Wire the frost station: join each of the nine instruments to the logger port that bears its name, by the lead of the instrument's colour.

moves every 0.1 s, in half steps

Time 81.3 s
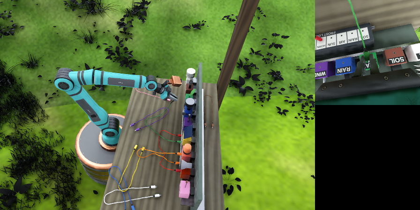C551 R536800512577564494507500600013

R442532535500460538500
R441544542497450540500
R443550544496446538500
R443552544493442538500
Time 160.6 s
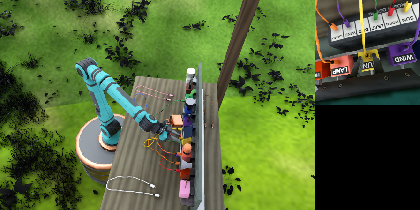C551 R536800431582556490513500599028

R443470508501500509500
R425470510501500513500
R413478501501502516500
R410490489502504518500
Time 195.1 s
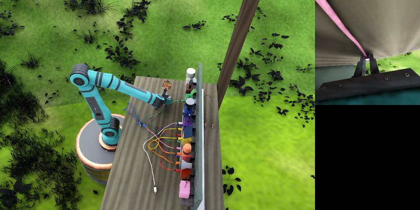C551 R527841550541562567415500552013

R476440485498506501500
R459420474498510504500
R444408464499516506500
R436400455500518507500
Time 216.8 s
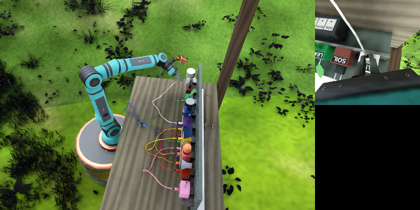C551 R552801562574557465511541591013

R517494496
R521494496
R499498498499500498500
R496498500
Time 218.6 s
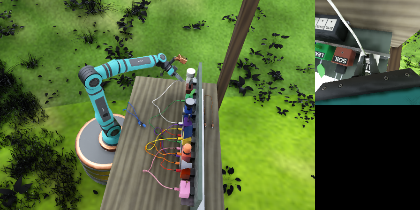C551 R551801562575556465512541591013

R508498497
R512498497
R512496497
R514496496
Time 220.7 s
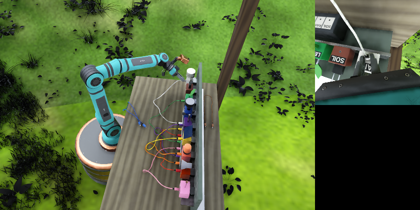C551 R554801562574557465512540591026

hold
R496498498
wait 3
R496496498501498497500
R492492498500498496500
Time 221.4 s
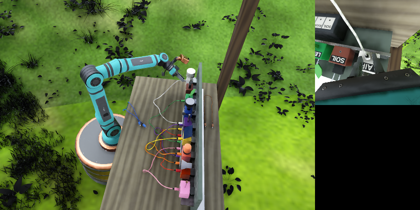C551 R554801562574557465511540591028

R480484498
R466474503500500500500
R445470507500502504500
R426468507502504506500
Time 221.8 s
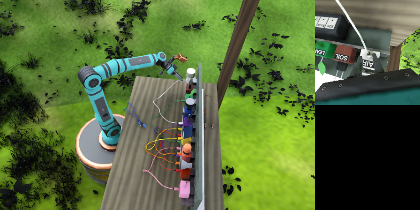C551 R549798562575557466511540591028

R412474497503506508500
R408476485505508508500
R414478458510510508500
R425478431513514506500
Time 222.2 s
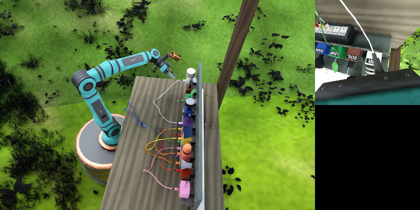C551 R534794560571561464513538591028

R438480399518518503500
R446478382522522500500
R452476372522522498500
R453476371522522498500
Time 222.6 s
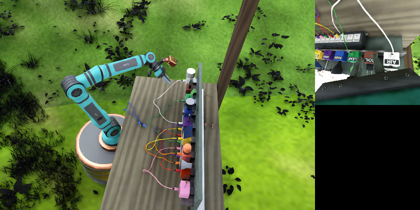C551 R524790542566566464524527593028

R455476370521522496500
R455476370521522496500
R455476370520522494500
R453476371520522494500
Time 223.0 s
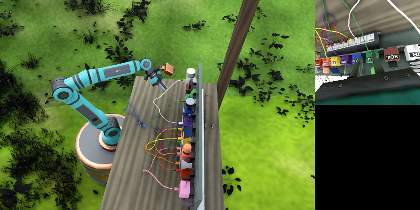C551 R517787519563569465536514592028

R457478380519520493500
R463480393517518494500
R473486420511514495500
R482488445507510496500
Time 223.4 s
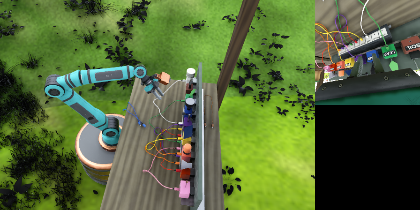C551 R510783499562571466547502588028

R492494472
R497496488
hold
hold
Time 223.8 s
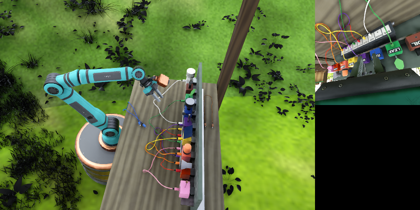C551 R509783496562571465548500587028

hold
hold
hold
R501500502
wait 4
B498503500
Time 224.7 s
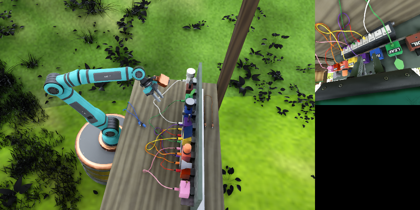C551 R509783496562571465548500587028

B495510500
B490519500
B484528500
R498498504500500500500 B479536500
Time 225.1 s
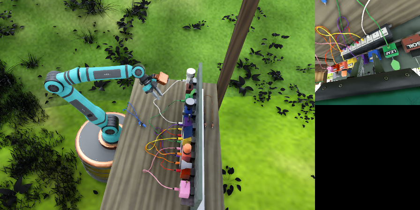C551 R507783503562571465548500587028

B476543500
B473549501
B469554501
B466558501
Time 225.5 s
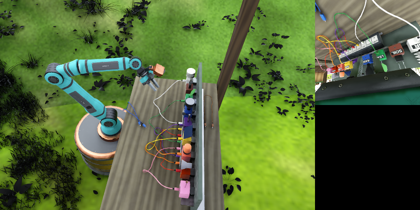C551 R501783524562571466548500588028

B464562500
B464565501
R499498503 B463566501
B463566501
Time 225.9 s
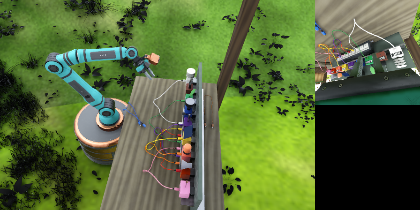C551 R493783552562571466548500588028

B463565500
B464563500
B466560501
B468555501
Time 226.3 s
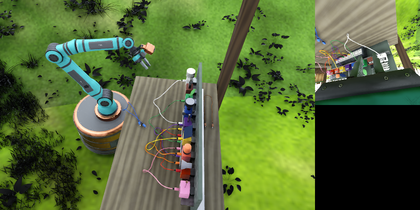C551 R485783580562571466548500588028

B472550501
B475544500
B479537500
B483529500
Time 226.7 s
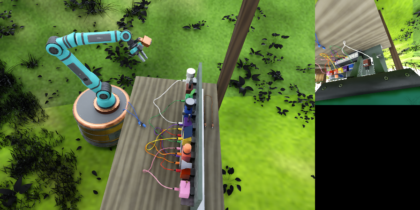C551 R479783601562571466548500588028

B488520500
B493512500
hold
hold
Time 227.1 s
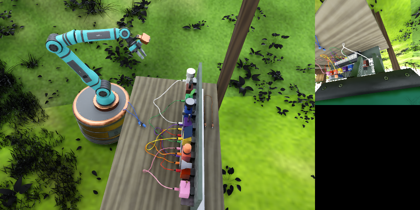C551 R477783607562571466548500588028

hold
hold
hold
R500502488500500500495
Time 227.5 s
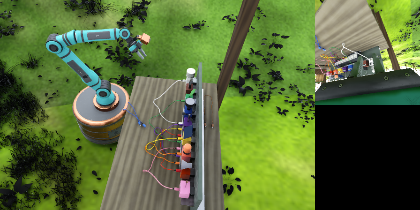C551 R477783607562571466548500588027

R501508471
R500516441499502498500
R499524417
R499530398499504498500
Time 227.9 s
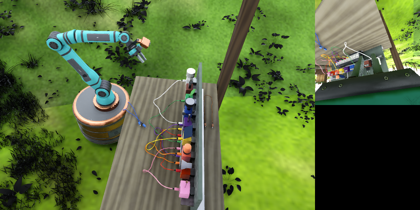C551 R477786596562570466548500587023

R501532390499504498500
R502534385498504497500
R501536379498504497500
R500538374496504498500
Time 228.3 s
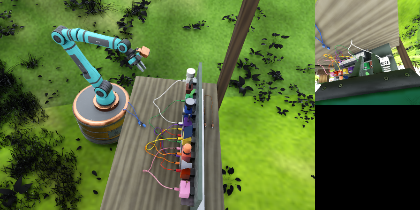C551 R477792576563569464550499587023

R501538367496506498500
R502542361
R501542357498506497500
R500544355
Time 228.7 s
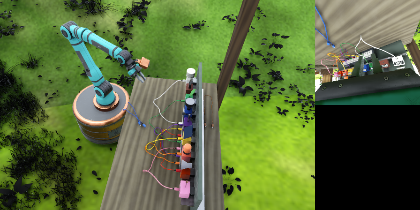C551 R478800552563568462552500585023

R500544355498506497500
R499544354
R502542354496506498500
R502542354
